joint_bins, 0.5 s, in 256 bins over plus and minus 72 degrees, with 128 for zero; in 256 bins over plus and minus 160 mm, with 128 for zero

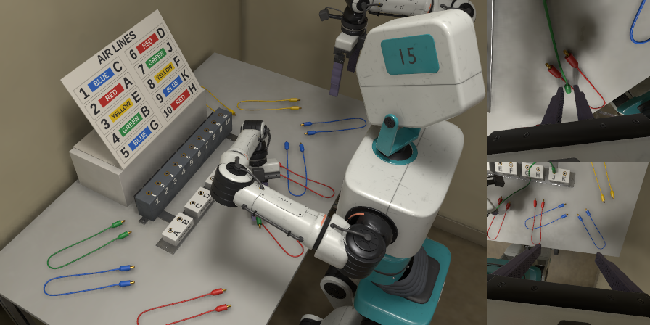R joints -4 122 37 114 -46 102 -139, 306 -316 304, 0 0 -100, 0 -100 0, 128. L joints 98 4 -111 83 -67 97 -157, 373 67 29, -29 37 -88, -78 -63 0, 23. Torso joints 309. Base. Camera -19 857 1173, 34 -60 -72, -87 -50 1

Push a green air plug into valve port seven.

128 128 128 128 128 128 128 255 127 128 127 128 127 127 128 1 128 128 128 128
